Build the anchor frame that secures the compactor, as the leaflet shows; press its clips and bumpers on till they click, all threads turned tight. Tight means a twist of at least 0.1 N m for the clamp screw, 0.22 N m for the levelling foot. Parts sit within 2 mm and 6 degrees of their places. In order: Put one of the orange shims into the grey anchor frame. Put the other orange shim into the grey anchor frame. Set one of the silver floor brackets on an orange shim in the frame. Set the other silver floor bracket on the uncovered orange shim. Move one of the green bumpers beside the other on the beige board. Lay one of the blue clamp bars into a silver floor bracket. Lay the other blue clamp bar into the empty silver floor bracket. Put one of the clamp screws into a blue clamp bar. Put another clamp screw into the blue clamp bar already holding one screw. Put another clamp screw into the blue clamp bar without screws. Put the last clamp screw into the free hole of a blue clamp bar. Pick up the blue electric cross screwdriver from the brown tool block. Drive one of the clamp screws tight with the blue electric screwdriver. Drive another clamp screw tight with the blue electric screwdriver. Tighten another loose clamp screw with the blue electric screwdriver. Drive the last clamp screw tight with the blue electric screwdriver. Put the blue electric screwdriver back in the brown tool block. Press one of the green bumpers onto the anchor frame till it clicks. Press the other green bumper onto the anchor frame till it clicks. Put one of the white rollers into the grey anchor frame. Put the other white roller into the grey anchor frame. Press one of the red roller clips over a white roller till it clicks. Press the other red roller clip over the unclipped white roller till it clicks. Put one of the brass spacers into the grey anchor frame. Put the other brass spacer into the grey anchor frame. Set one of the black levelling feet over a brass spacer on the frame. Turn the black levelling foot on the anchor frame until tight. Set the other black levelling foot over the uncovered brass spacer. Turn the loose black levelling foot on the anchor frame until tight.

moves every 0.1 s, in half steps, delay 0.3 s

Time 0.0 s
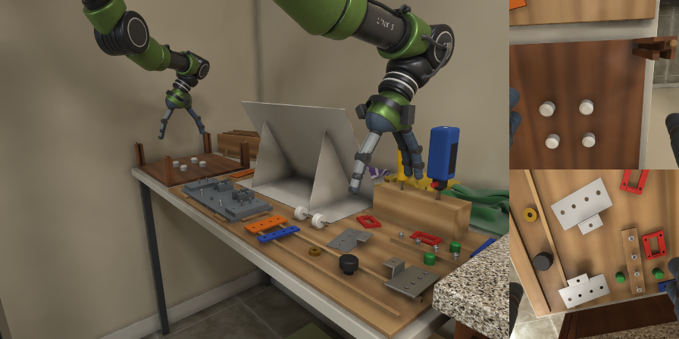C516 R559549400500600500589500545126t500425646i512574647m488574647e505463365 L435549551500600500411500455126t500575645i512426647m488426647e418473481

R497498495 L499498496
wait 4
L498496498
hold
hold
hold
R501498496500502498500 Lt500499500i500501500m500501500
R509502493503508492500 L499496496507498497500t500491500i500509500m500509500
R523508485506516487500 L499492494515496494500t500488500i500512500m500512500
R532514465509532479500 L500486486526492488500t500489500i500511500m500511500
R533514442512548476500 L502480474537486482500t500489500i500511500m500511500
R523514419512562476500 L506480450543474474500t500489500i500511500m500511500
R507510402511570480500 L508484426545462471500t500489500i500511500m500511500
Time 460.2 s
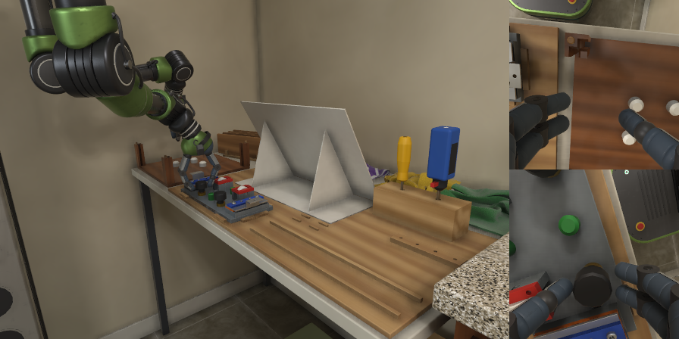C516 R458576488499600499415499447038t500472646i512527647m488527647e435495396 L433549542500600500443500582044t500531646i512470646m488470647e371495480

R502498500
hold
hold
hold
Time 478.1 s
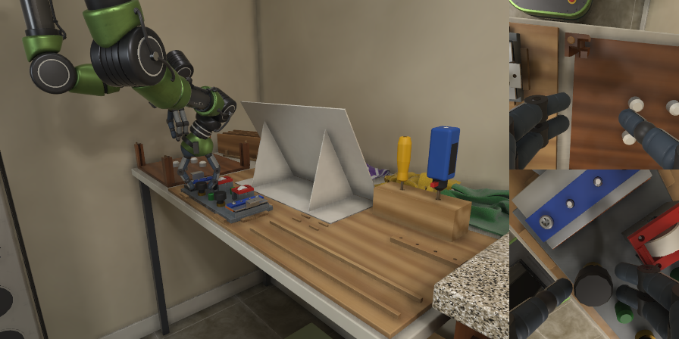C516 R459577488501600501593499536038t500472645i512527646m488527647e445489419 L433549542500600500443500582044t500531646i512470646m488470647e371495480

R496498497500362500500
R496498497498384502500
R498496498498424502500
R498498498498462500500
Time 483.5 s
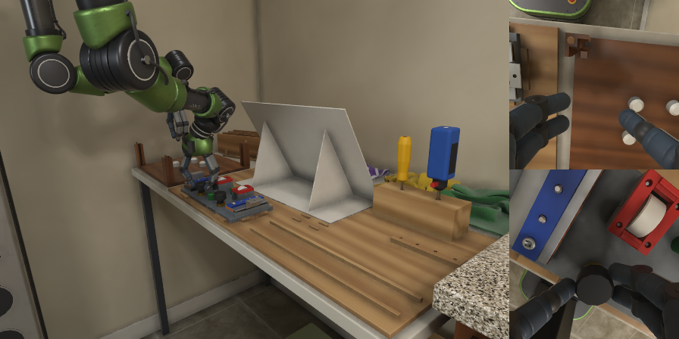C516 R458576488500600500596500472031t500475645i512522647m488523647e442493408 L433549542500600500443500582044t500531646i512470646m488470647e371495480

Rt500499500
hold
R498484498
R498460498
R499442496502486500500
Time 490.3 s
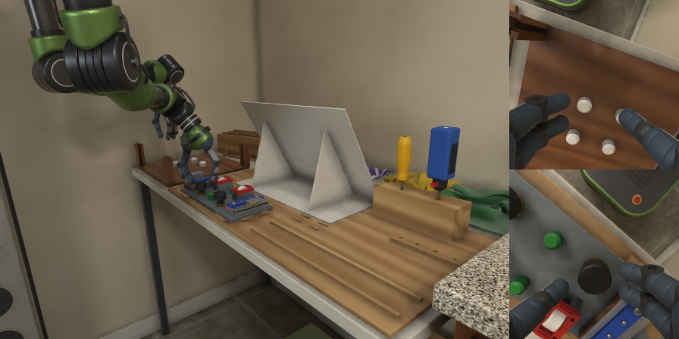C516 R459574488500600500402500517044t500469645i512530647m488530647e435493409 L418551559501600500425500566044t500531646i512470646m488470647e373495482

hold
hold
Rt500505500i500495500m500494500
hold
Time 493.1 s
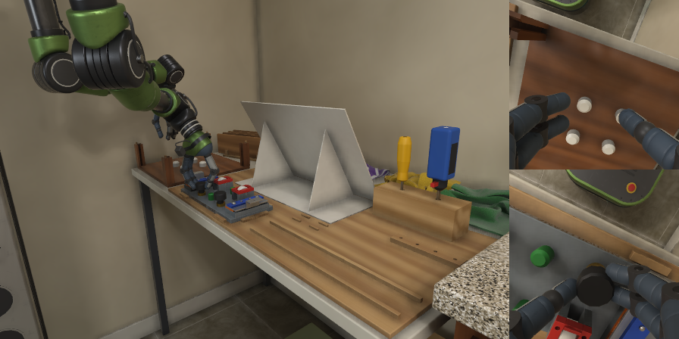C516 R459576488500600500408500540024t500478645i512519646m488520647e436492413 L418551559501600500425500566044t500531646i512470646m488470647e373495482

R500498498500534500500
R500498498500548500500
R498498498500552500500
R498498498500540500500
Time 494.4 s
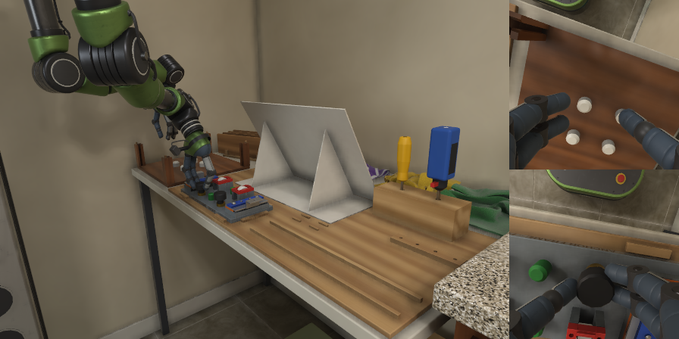C516 R458576487500600500423500564024t500478645i512518646m488521647e437490418 L418551559501600500425500566044t500531646i512470646m488470647e373495482

Rt500497500i500504500m500504500
R500500498t500492500i500510500m500507500
Rt500495500
Ri500506500
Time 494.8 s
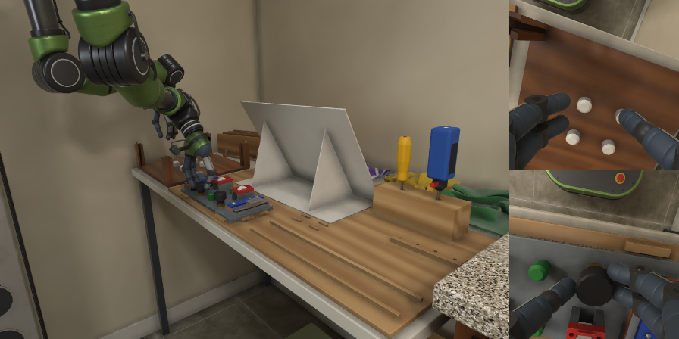C516 R459576488500600500424500565031t500475645i512521646m488524647e437490419 L418551559501600500425500566044t500531646i512470646m488470647e373495482

hold
R499494496
R499474496
R499446494
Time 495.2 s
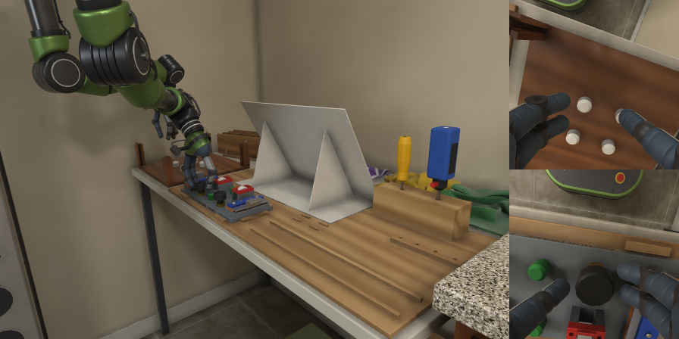C516 R459576488500600500424500565044t500469645i512530646m488530647e437490419 L418551559501600500425500566044t500531646i512470646m488470647e373495482

R498412473504500499500
R498388449511500498500
R496378422514500498500
R497382406517500497500
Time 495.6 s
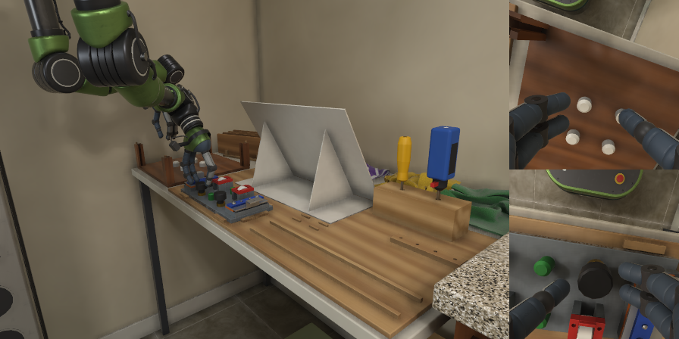C516 R459570487500600501424500565044t500469645i512530646m488530647e436491415 L418551559501600500425500566044t500531646i512470646m488470647e373495482

R497414415512500498500
R498450433
R498478459
hold
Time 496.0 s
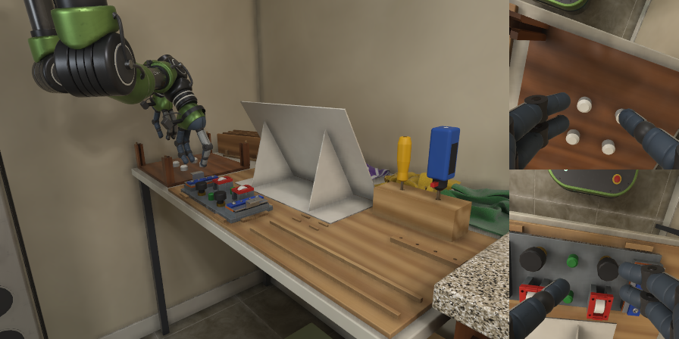C516 R458552475501600509424495565044t500469645i512530646m488530647e435495396 L418551558501600500425500566044t500531646i512470646m488470647e373495482

hold
hold
hold
hold
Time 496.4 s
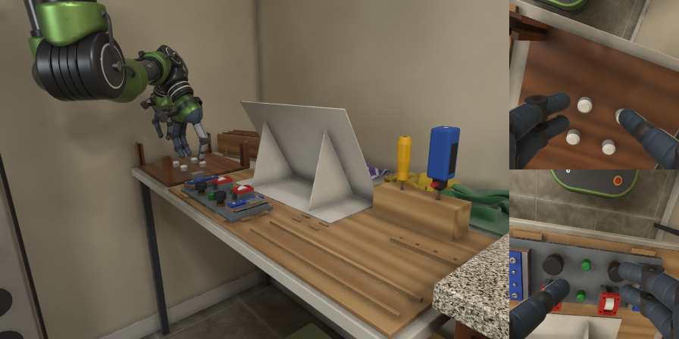C516 R458549471501600510424495565044t500469645i512530646m488530647e434495391 L418551559500600500425500566044t500531646i512470646m488470647e373495483

hold
hold
R500500498
hold
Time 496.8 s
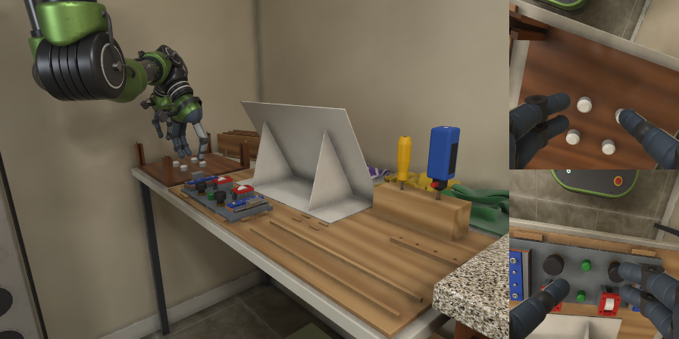C516 R458549470502600510424495565044t500469645i512530646m488530647e434495391 L418551558501600500425500566044t500531646i512470646m488470647e373495482

hold
hold
hold
hold
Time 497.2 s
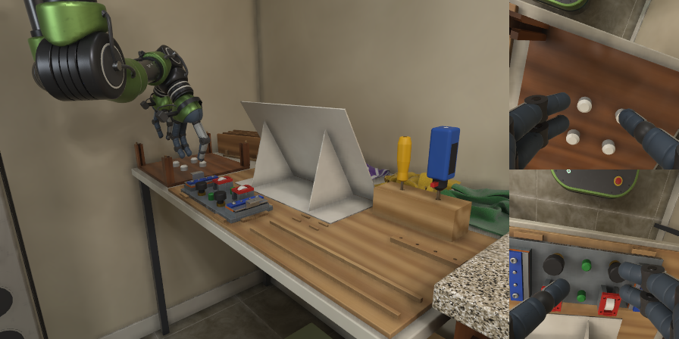C516 R458550470501600510424495565044t500469645i512530646m488530647e434495391 L418551559501600500425500566044t500531646i512470646m488470647e373495483

hold
hold
hold
hold
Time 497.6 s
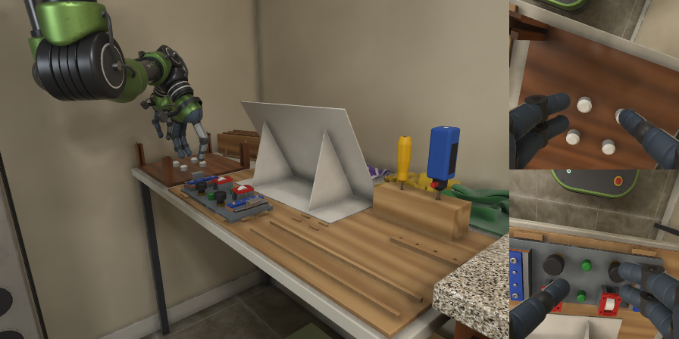C516 R458550470502600510424495565044t500469645i512530646m488530647e434495391 L418551559501600500425500566044t500531646i512470646m488470647e373495482

done
